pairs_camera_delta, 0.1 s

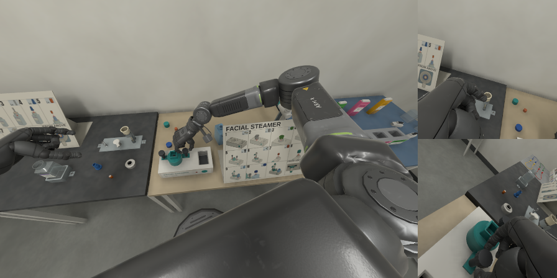R -111 53 654, 1 58 82, -95 27 -18, 19, tips 15 24 124, 15 70 126, 6 44 73, -10 41 65, -22 40 58. L -379 12 385, 56 6 82, 61 65 -46, 54, tips 16 0 125, 15 -93 126, 6 -44 74, -10 -40 66, -22 -39 59. Base. Head -23 54. Camera 690, 0 -58 -81

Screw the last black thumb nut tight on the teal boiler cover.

R: position x=+0 y=+0 z=-1 rotation rx=+0.0 ry=-13.6 rz=-19.2 grip=+1 thumb thumb_x=+0 thumb_y=+0 thumb_z=+0 index index_x=+0 index_y=+0 index_z=+0 middle middle_x=+0 middle_y=+0 middle_z=+0 ring ring_x=+0 ring_y=+0 ring_z=+1 little little_x=+1 little_y=-1 little_z=+1 | L: position x=+0 y=+0 z=+0 grip=+1 thumb thumb_x=+0 thumb_y=+0 thumb_z=+0 index index_x=+0 index_y=+0 index_z=+0 middle middle_x=+0 middle_y=+0 middle_z=+0 ring ring_x=+0 ring_y=+0 ring_z=-1 little little_x=+0 little_y=+0 little_z=+0 | base forward=+0 left=+0 turn_left=+0.0 | head pan=+0.0 tilt=-0.1
